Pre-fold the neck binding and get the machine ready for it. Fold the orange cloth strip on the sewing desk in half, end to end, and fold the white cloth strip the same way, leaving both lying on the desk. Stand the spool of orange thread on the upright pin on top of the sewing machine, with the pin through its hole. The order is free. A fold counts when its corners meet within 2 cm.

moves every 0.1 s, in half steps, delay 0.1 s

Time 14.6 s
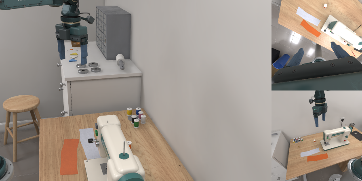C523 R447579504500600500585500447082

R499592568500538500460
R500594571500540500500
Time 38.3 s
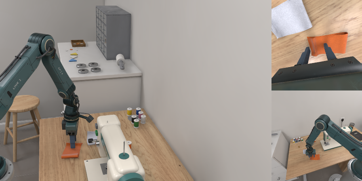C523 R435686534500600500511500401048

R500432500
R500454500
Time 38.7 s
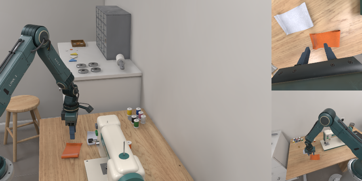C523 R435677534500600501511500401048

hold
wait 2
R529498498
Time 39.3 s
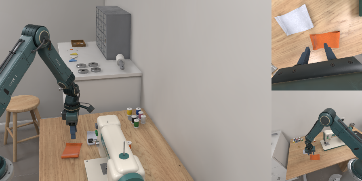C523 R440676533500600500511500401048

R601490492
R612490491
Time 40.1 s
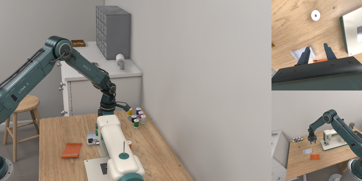C523 R481672530500600500511500401048

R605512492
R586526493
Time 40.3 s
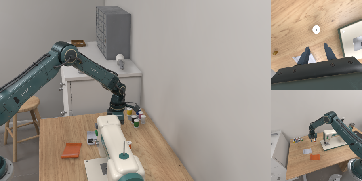C523 R489673530500600499511500401048

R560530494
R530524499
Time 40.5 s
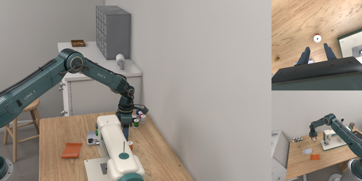C523 R497675529500600499511500401048

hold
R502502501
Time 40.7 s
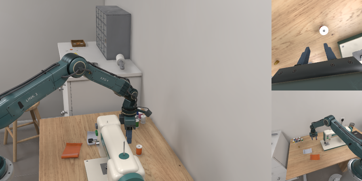C523 R500678529500600499511499401048

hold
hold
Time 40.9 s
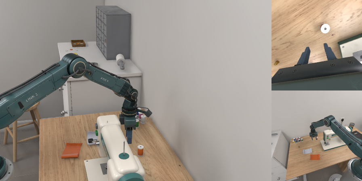C523 R500678529500600500511500401048

R503500499500502500500
R519500490500508496500
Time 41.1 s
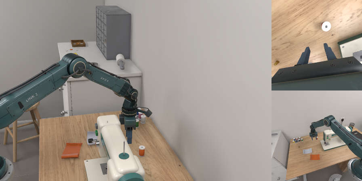C523 R500677529500600500511500401048

R538500477499518493500
R557498467501526489500
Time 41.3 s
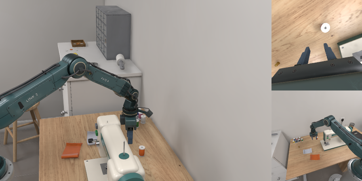C523 R502678528502600500508499400048

R567498462501532487500
R562498466501528487500
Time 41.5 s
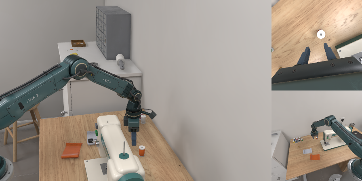C523 R507677524505600500498500400048

R548498472500522491500
R528500483500514496500
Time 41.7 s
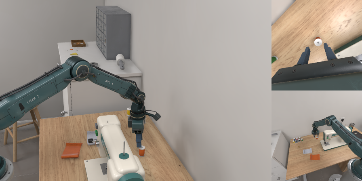C523 R514677521509600499488500401048

hold
hold
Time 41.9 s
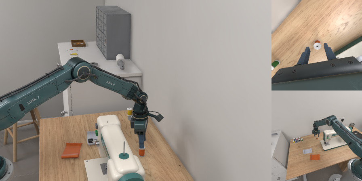C523 R516677520510599499485500401048

hold
R499526502
R499552502500498500500
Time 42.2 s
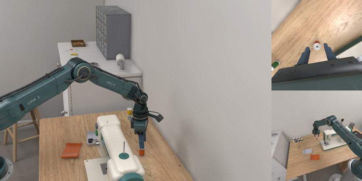C523 R516677520510599499485500401048

R497568501
R500558500
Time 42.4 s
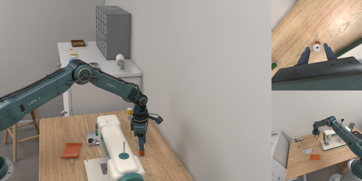C523 R516683520510599498485500401048

R500538500
hold
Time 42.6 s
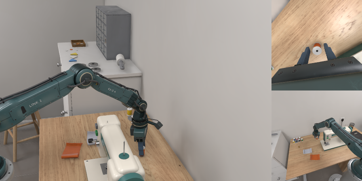C523 R515688520510599498485500401048

hold
hold
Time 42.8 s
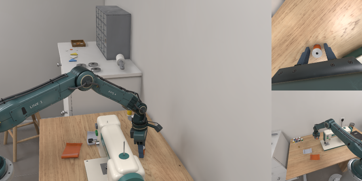C523 R515690520510599499485500401048

R500500500500500500474
hold
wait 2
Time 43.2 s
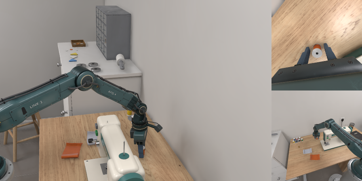C523 R516690520510599499485500401048

hold
hold
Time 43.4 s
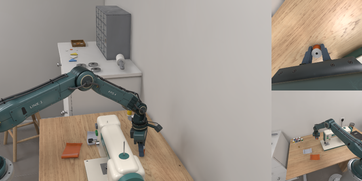C523 R516690520510599499485500401027

hold
R500500500500500500494
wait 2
R497470489
R496440479
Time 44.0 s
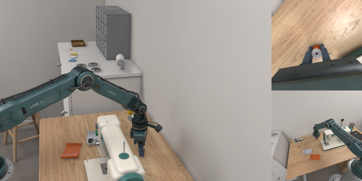C523 R516690520510599499485500401027

R495406468
R493396459
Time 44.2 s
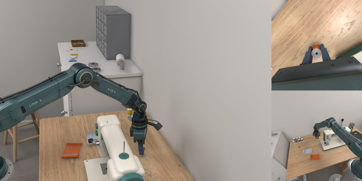C523 R515685518510599499486500401027

R491386454
R490388451
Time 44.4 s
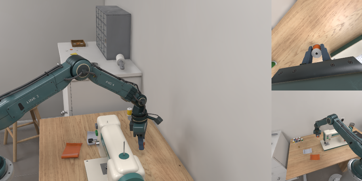C523 R515675514511599499485501401027

R490388449498498499500
R490390449
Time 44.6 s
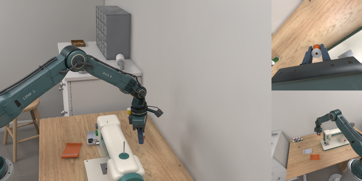C523 R514664510511599499486501401027

R490390449
R490392449499498502500
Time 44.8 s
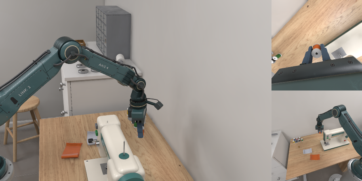C523 R512651504511599499487500401027

R490390449
R490390449499498502500
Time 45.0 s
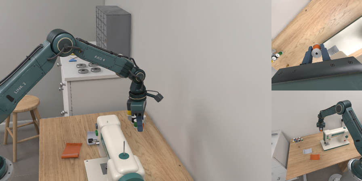C523 R512643500511599499487500401027

R491390447500498500500
R488394443500498500500
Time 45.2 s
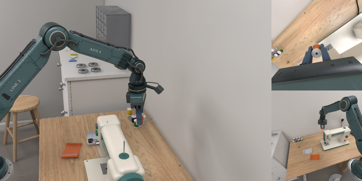C523 R510630494510599499488500401027

R487402433500498500500
R484410422
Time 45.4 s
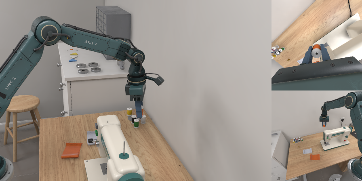C523 R510623490511599499488500401027

R482428408499498502500
R480446395
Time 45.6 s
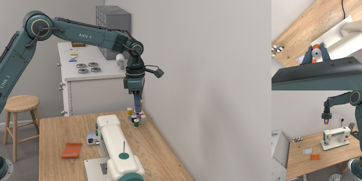C523 R508614483511599499489500401027

R478470387500496500500
R476484382
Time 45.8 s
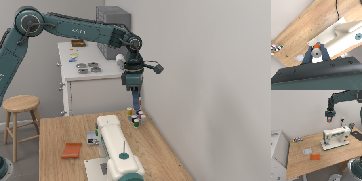C523 R506608473510599499490500401027

R476494382
R477500380497498501500
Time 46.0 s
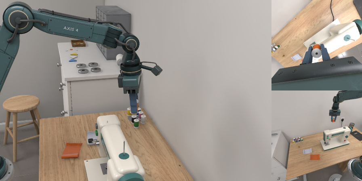C523 R503606459511599500491501400027

R477504380
R477508384
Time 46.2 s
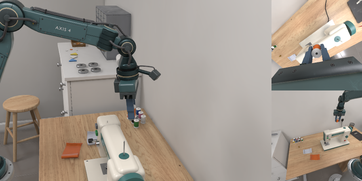C523 R501606448511599499492500400027

R481512403
R485512423
